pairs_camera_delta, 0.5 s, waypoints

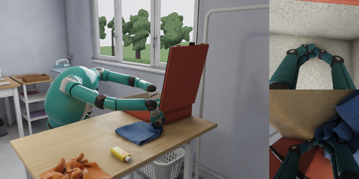R 174 241 1465, 33 65 69, -83 54 -10, 0, tips 0 3 141, 12 15 145, -12 14 148. L 214 206 1609, 38 90 -19, -76 19 -62, 0, tips 0 8 144, 12 -5 145, -12 0 141. Base. Camera 624, -1 -97 -25

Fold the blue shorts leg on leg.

R: position x=+9 y=+2 z=+3 rotation rx=+0.4 ry=-6.3 rz=-10.8 grip=+1 thumb thumb_x=+0 thumb_y=+17 thumb_z=-11 index index_x=+0 index_y=-17 index_z=-7 middle middle_x=+0 middle_y=-24 middle_z=-12 | L: position x=-2 y=+19 z=+6 rotation rx=+0.8 ry=-0.3 rz=+0.9 grip=+1 thumb thumb_x=+0 thumb_y=+0 thumb_z=+0 index index_x=+0 index_y=+0 index_z=+0 middle middle_x=+0 middle_y=-7 middle_z=+6
